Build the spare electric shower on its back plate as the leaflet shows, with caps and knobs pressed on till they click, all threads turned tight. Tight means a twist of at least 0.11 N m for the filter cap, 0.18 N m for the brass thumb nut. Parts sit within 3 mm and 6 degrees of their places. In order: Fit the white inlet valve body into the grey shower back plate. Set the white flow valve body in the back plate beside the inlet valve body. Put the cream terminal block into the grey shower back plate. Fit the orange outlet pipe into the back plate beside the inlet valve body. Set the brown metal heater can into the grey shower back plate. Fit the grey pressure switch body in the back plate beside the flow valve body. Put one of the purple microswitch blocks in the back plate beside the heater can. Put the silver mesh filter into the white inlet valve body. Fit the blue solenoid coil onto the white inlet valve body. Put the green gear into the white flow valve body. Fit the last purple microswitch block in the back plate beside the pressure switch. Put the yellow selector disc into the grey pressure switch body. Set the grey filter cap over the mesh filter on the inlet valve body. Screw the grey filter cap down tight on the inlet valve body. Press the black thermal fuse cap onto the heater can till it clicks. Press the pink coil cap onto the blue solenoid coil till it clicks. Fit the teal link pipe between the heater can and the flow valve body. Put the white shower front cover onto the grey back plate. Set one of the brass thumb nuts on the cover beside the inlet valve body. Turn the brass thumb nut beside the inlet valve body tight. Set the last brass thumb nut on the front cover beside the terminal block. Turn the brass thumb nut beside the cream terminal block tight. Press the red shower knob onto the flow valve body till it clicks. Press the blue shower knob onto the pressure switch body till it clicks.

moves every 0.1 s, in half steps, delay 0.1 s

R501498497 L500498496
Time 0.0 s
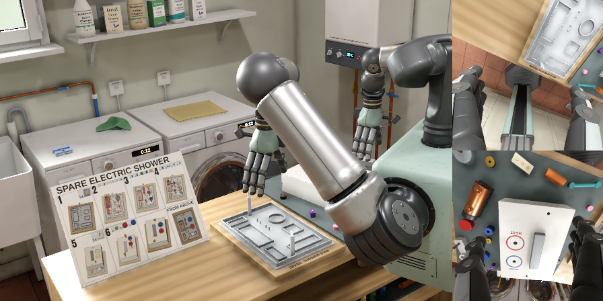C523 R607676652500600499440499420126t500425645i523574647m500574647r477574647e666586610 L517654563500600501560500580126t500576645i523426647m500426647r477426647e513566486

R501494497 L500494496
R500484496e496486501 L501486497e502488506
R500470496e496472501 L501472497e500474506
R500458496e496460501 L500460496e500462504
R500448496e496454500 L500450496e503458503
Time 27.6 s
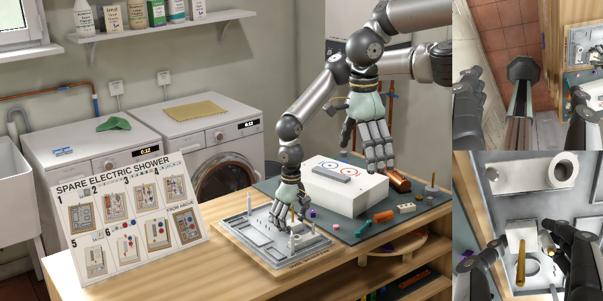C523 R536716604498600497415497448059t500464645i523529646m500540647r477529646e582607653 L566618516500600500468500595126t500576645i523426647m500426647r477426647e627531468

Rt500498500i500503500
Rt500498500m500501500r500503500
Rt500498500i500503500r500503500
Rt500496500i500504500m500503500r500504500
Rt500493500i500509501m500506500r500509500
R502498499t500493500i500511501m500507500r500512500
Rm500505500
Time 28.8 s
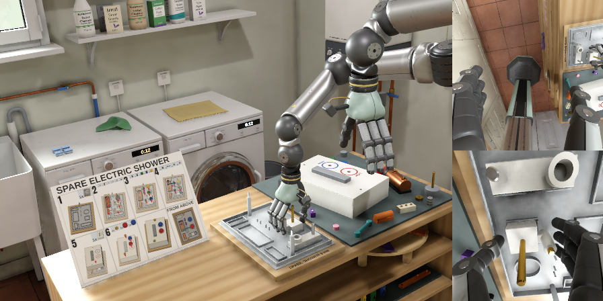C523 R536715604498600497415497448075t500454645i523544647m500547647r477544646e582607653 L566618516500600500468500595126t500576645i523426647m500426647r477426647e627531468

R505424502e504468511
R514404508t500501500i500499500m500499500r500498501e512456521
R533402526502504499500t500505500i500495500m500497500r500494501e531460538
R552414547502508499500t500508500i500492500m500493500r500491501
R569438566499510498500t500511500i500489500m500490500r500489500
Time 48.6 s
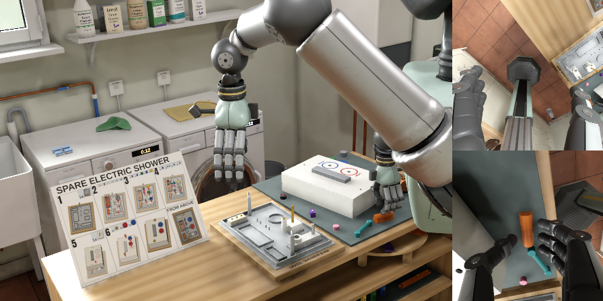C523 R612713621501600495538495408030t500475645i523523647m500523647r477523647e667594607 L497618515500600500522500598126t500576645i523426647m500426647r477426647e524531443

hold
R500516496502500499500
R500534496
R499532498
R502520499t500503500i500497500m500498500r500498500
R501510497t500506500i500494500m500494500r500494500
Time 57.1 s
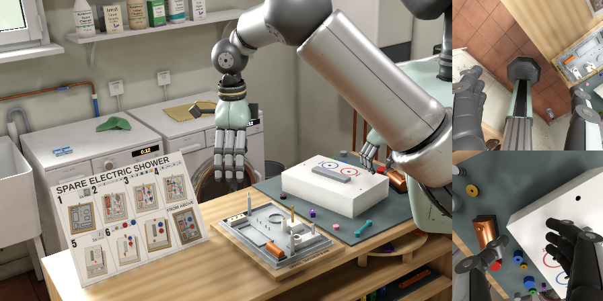C523 R617695659496600498405496470055t500463645i523536647m500536646r477536647e664594609 L497618515500600500522500598126t500576645i523426647m500426647r477426647e524531443

R583524569502506499500
R567542554502504499500
R544556537502504499500
R521552518
R508538504
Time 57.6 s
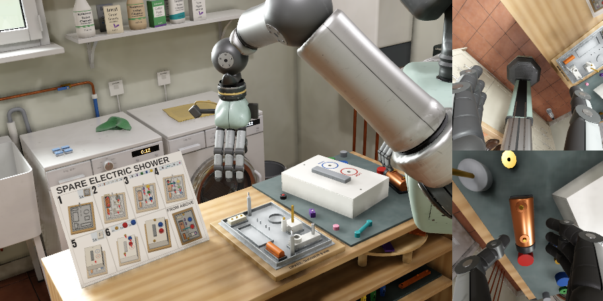C523 R639705678497600498403496476055t500463645i523536647m500536646r477536647e656596615 L497618515500600500522500598126t500576645i523426647m500426647r477426647e524531443

R501520497
R503504497502500499500
hold
hold
R499516496
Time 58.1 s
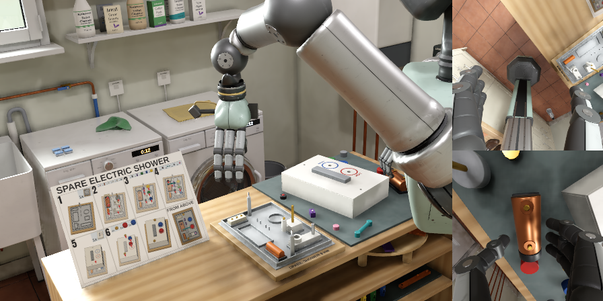C523 R640710679497600499403497476055t500463645i523536647m500536646r477536647e654598616 L497618515500600500522500598126t500576645i523426647m500426647r477426647e524531442

R496532495
R496530495
R500520496t500501500i500498500m500498500r500498500
R502510495t500505500i500495500m500495500r500495500
Rt500508500i500491500m500492500r500491500
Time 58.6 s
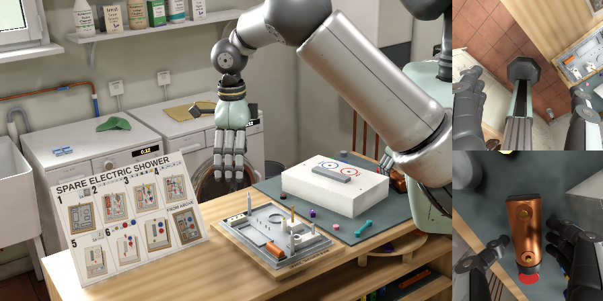C523 R639717679497600499403497476054t500463645i523536647m500535646r477536647e651601618 L497618515500600500522500598126t500576645i523426647m500426647r477426647e524531443

Rt500503500i500499500m500499500r500499500
Rt500513498i500494499m500494499r500494499
Rt500523493i500489497m500489497r500489497
R501492497t500531488i500483496m500483496r500484496
R499470498r500484496
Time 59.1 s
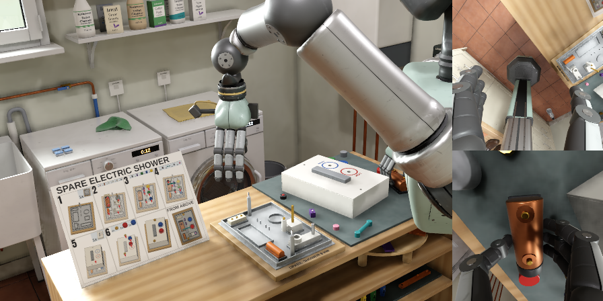C523 R639717679497600499403497476042t500470644i523530646m500530646r477530646e651601618 L497618515500600500522500598126t500576645i523426647m500426647r477426647e524531442

R498444494t500530488i500482495m500482495r500482495e520484490
R489416487e532474482
R475396477500498500500e535464479
R448402464500494500500e530468483
R422418450500494500500e519468487
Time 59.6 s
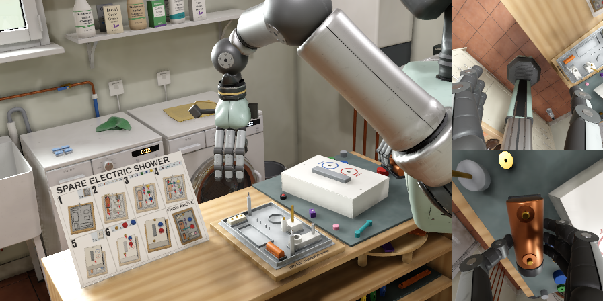C523 R635698676497600500403497475040t500471644i523529646m500529646r477529646e659595614 L497618515500600500522500598126t500576645i523426647m500426647r477426647e524531442

R401448441500494500500e499472498
R393474437500492500500e486476509
R388488433498492501500e475486518
R387492431498492501500
R391492432498492501500
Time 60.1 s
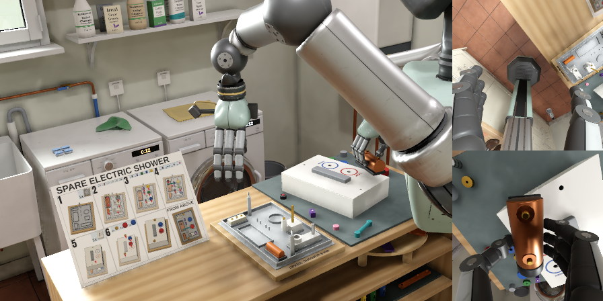C523 R610689661498600500405498469040t500471644i523529646m500529646r477529646e659588613 L497618515500600500522500598126t500576645i523426647m500426647r477426647e524530443

R391490432499492503500
R392490433501492502500
R389492430500492500500
R389492432500492500500
R389490430498492501500
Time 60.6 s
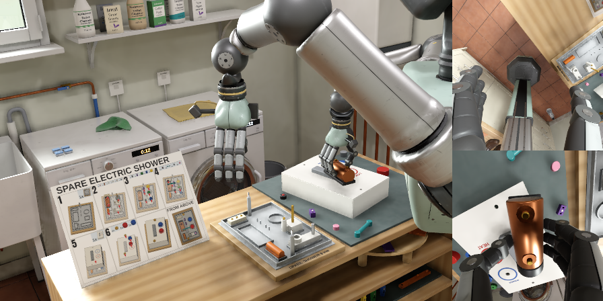C523 R577688641498600499408498462040t500471644i523529646m500529646r477529646e646590621 L497618515500600500522500598126t500576645i523426647m500426647r477426647e524530442

R389490430498492501500
R389490430501492502500
R389490432501492502500
R391490432500492500500
R389490432500492500500e381508506
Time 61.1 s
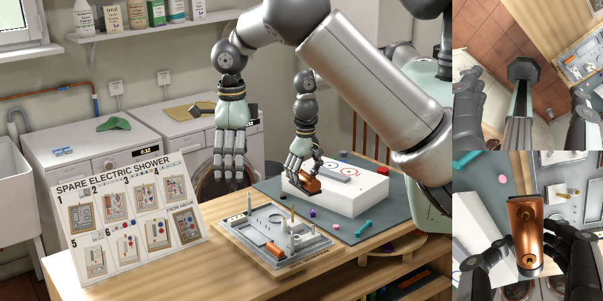C523 R549687625498600499411497455040t500471644i523529646m500529646r477529646e621594628 L497618515500600500522500598126t500576645i523426647m500426647r477426647e524530442

R392492433500494500500e377502497
R389496432501492502500e374502487
R396510434501492502500e379494479
R406536441499494503500e387500472
R423562454500494500500e402520466
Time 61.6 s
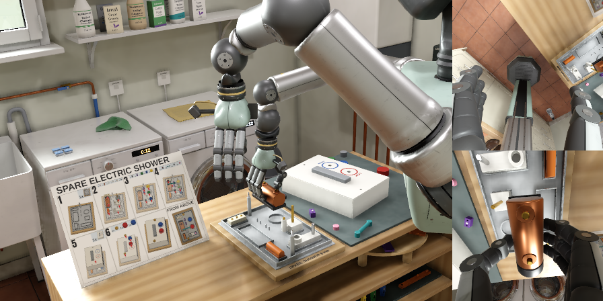C523 R516688605498600498414497449040t500471644i523529646m500529646r477529646e588595626 L497618515500600500522500598126t500576645i523426647m500426647r477426647e524530442

R451580467e429534469
R479578482e460536479
R495564493e475530486
R503546497
R504518499
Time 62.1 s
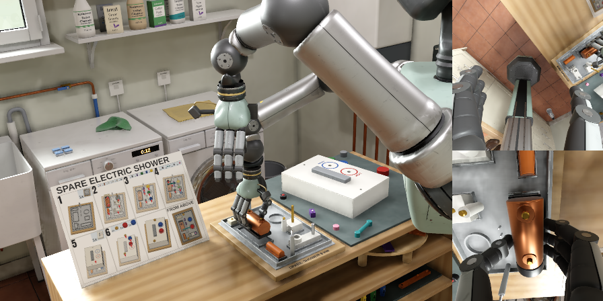C523 R506707599499600498415498447040t500471644i523529646m500529646r477529646e571602619 L497619515500600500522500597126t500576645i523426647m500426647r477426647e524530443

R503502497
hold
R501496497
hold
R504500499501498502500
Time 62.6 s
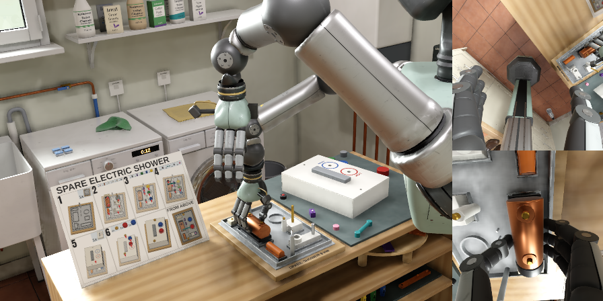C523 R506710599498600498415498447040t500471644i523529646m500529646r477529646e570604619 L497618515500600500522500598126t500576645i523426647m500426647r477426647e524530442

R504504499
R504506499
R501504497
R501504497
R501502497
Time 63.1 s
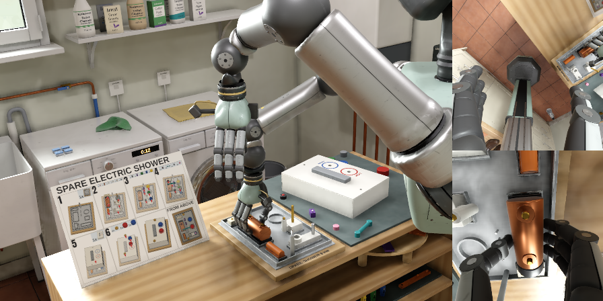C523 R506712599498600498416497446040t500471644i523529646m500529646r477529646e571605619 L497618515500600500522500598126t500576645i523426647m500426647r477426647e524530443

R501500497
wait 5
R503494497
hold
hold
hold
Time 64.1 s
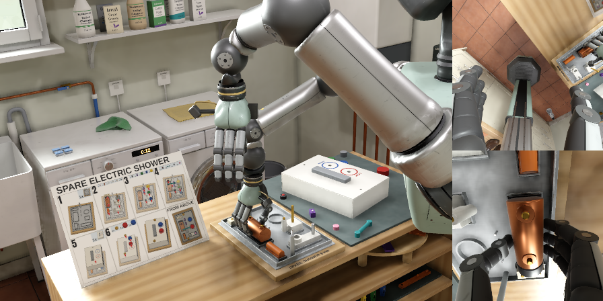C523 R506713599498600498416497446040t500471644i523529646m500529646r477529646e570605619 L497618515500600500522500598126t500576645i523426647m500426647r477426647e524530443

R504498499
R504504499499502498500t500523493i500486497m500486497r500486497
Rt500508498i500495499m500495499r500495499
Rt500499500i500501500m500501500r500501500
hold
Ri500501500m500501500r500501500
Rt500500499i500501500m500501500r500501500
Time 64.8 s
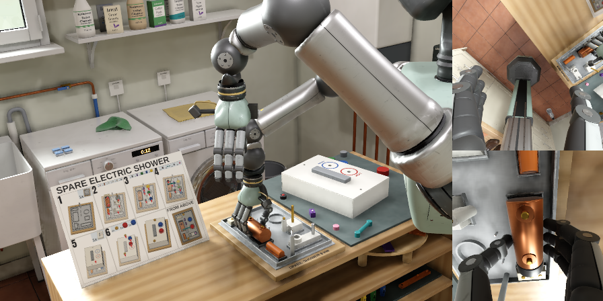C523 R507714599498600498415498447045t500469644i523531646m500531646r477531646e570605618 L497618515500600500522500598126t500576645i523426647m500426647r477426647e524530443

Rt500498500i500503500m500503500r500503500
Rt500496500i500505500m500505500r500505500
Rt500496500i500504500m500504500r500504500
Rt500496500i500502500m500502500r500502500
R501494497
R501472497
R504448499
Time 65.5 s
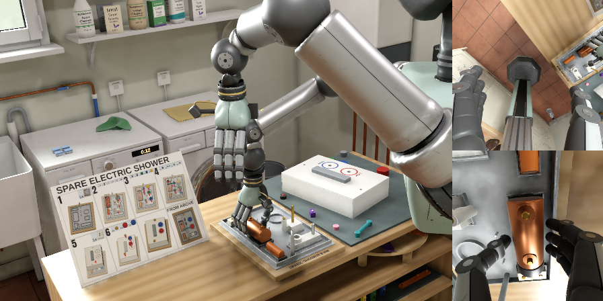C523 R507714599499600498415498447053t500465644i523535646m500535646r477535646e570605618 L497618515500600500522500598126t500576645i523426647m500426647r477426647e524530443

R518422504t500499500
R541410513t500497501i500502500m500502500r500502500
R573426524t500496501i500503500m500503500r500503500
R602452533
R617474540
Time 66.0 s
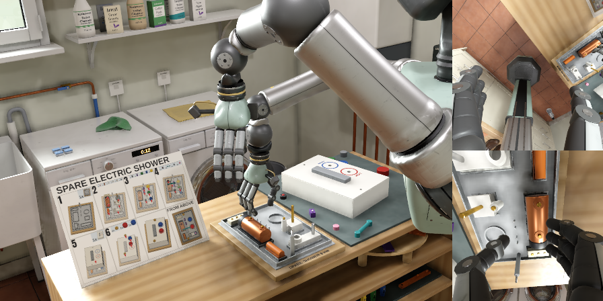C523 R512697602498600498415497447055t500463644i523536646m500536646r477536646e582598624 L497618515500600500522500598126t500576645i523426647m500426647r477426647e524530443

R618488542t500499500
R622494542
R619496539
R619496539500500500500
R622496540
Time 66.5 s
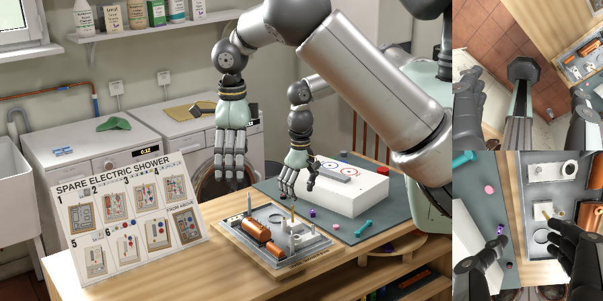C523 R547692615498600498415497447060t500460645i523538646m500538646r477538646e616595629 L497618515500600500522500598126t500576645i523426647m500426647r477426647e524531443

R620496541e619496471 Le500500506
R620496541
R621496538
R622496540e595472452
R620496543e586470449
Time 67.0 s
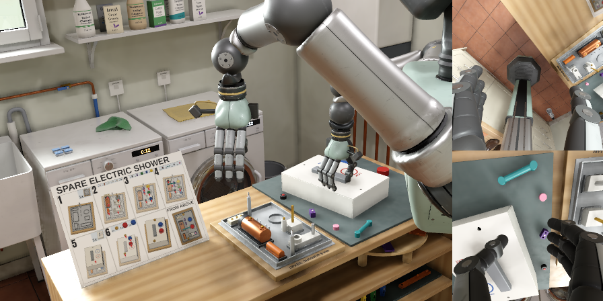C523 R579691627497600498415497447060t500460645i523538646m500538646r477538646e649593619 L497618515500600500522500598126t500576645i523426647m500426647r477426647e524530443

R620496543e576478446
R620494541
R622494540
R620496543
R622498542e540486458
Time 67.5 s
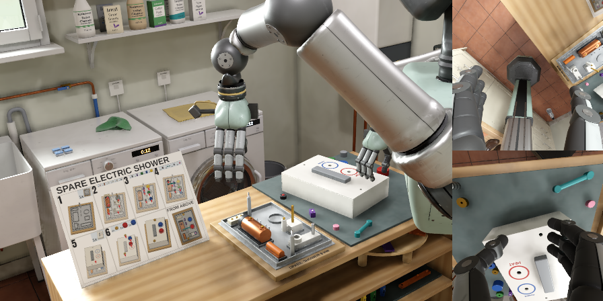C523 R609690638498600498415497447060t500460645i523538646m500538646r477538646e670586604 L497618515500600500522500598126t500576645i523426647m500426647r477426647e524531443

R620496543e535492461
R620498541
R620502541
R615510540
R608534537
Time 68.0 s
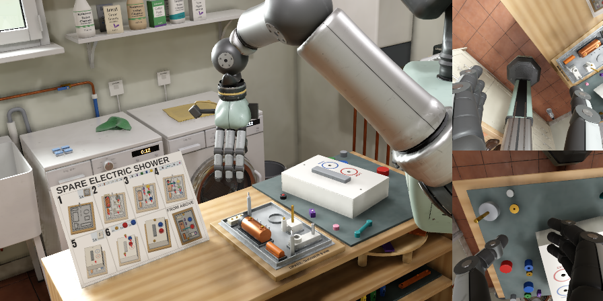C523 R644690651497600498415497447060t500460645i523538646m500538646r477538646e678582595 L497618515500600500522500598126t500576645i523426647m500426647r477426647e524530443

R588562529e493536515
R558576519502498499500
R529576510
R511562502e488548513
R503544497e495542508
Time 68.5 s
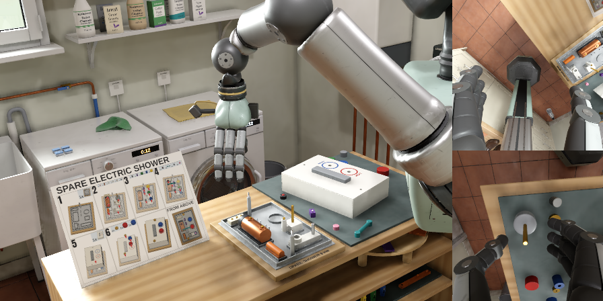C523 R664706659497600498416497446060t500460645i523538646m500538646r477538646e675590599 L497618515500600500522500598126t500576645i523426647m500426647r477426647e524530443

R500522496
hold
hold
hold
R500516500
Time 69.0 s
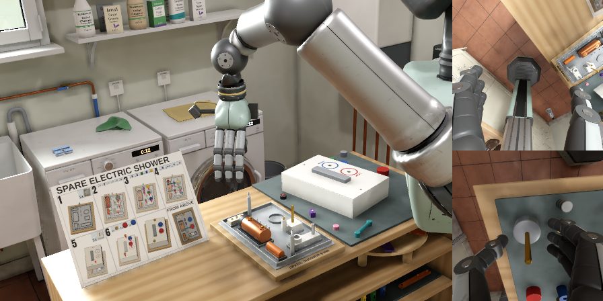C523 R665713659497600499416497446060t500460645i523538646m500538646r477538646e675596600 L497618515500600500522500598126t500576645i523426647m500426647r477426647e524530443

R500532500
R500530500
R502522499500502500500t500502500i500498500m500498500r500498500
R501510497t500505500i500495500m500495500r500495500
Rt500509500i500491500m500491500r500491500
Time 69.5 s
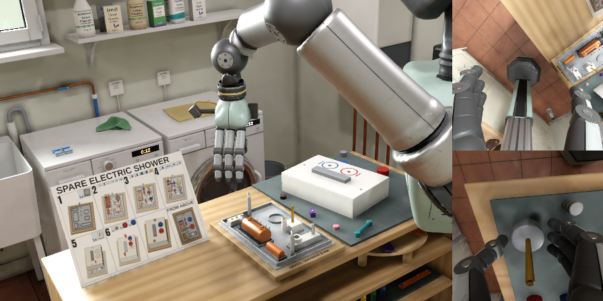C523 R665719660497600499416497447060t500460645i523538646m500538646r477538646e672600602 L497618515500600500522500598126t500576645i523426647m500426647r477426647e524530443

Rt500504500i500498500m500498500r500498500
Rt500506499i500497500m500497500r500497500
Rt500514497i500493499m500493499r500493499
Rt500521494i500488498m500489498r500489498
Rt500520494m500488498r500489498
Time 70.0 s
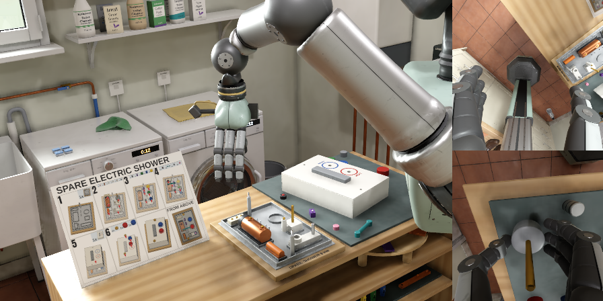C523 R665719659498600499415497447046t500469644i523531646m500532646r477531646e672600602 L497618515500600500522500598126t500576645i523426647m500426647r477426647e524530443

R501494497t500519494i500491498m500483497r500491498
R500474496i500492499m500480497r500492499
R498448494m500479496
R482424492m500480496
R463410486e518454480
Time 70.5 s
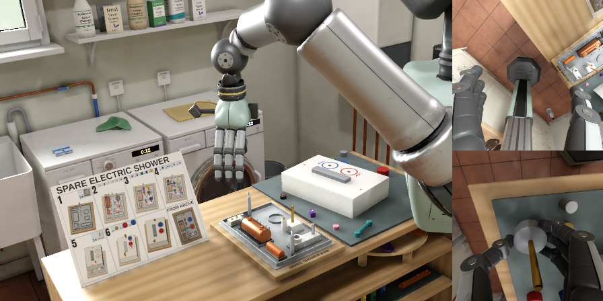C523 R664714659498600499415497447043t500473644i523524646m500533647r477524646e674596600 L497618515500600500522500598126t500576645i523426647m500426647r477426647e524530443

R430420479
R405442474t500516496i500495499m500482496r500495499
R386466470t500515496i500496499
R384486469t500514496m500483496r500496499e482510521
R379494468e475516531
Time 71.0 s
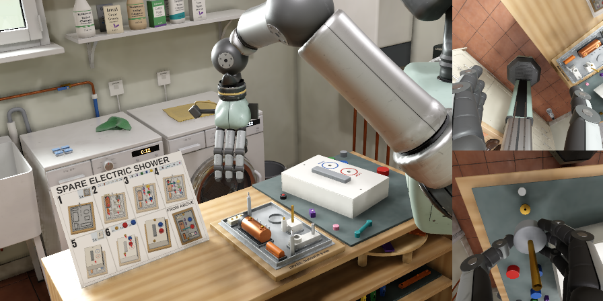C523 R644697654498600499415498447043t500472644i523524646m500533647r477524646e676587598 L497618514500600500522500598126t500576645i523426647m500426647r477426647e524531443

R377496469t500513497i500497499m500484497r500497499e467518538
R379498466499500503500e458516543
R380496464e451516546
R383494467t500513497m500485497e442514549
R381496467t500512497i500498499r500498499e429516556
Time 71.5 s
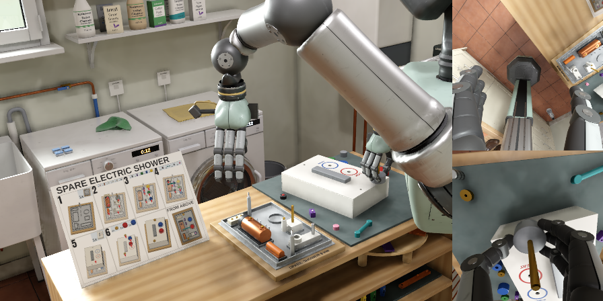C523 R610696645497600498415497447043t500472644i523524646m500533647r477524646e666592608 L497618515500600500522500598126t500576645i523426647m500426647r477426647e524530443

R379496468e421510553
R379496466t500511497m500486497e411512552
R380494465
R379494466t500512497m500485497
R381496467
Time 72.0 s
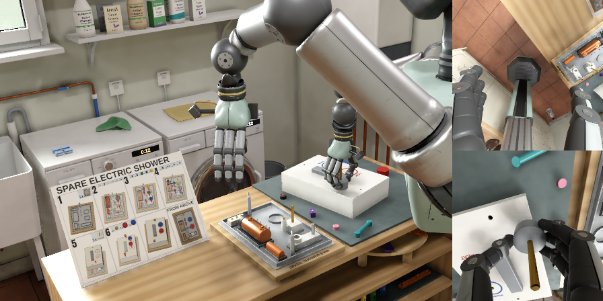C523 R580696637497600498415497447043t500472645i523524646m500533647r477524645e645595621 L497618515500600500522500598126t500576645i523426647m500426647r477426647e524530443

R381496467t500513497r500497500
R379496466
R379500466
R386514468
R398532472t500511497m500487497r500498499e385508496
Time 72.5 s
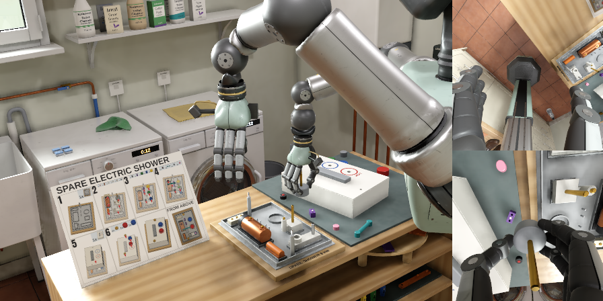C523 R544696628498600498415497447043t500472645i523524646m500533647r477524646e613595629 L497618515500600500522500598126t500576645i523426647m500426647r477426647e524530443

R425550477t500510498i500499500m500489498
R454560485t500509498r500499500
R482556492m500486497
R497542497r500499500
R502520499
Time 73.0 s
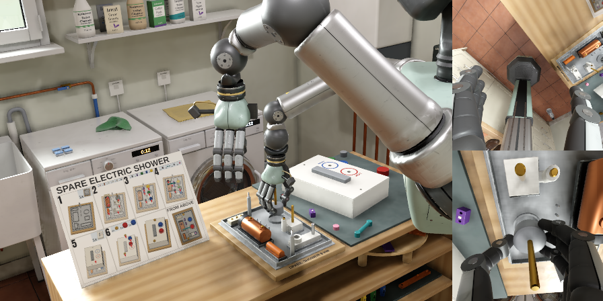C523 R525710623498600497415497447044t500471645i523524646m500533647r477524646e591600627 L497618515500600500522500598126t500576645i523426647m500426647r477426647e524530442

Rt500509498i500499500m500487497
Rt500508498
hold
hold
R504500499503500501500
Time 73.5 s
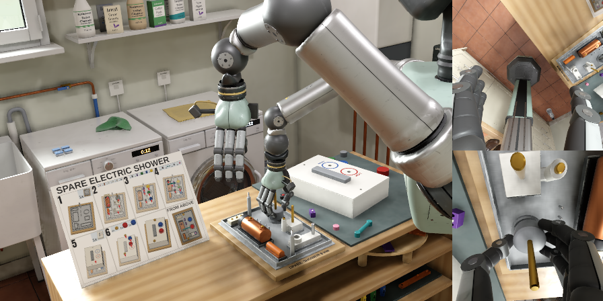C523 R525713623497600498415496447044t500471645i523524646m500533647r477524646e590601626 L497618515500600500522500598126t500576645i523426647m500426647r477426647e524530442

R506504500503500503500
R506506500501500504500
R504506499
R503504497
R501504497
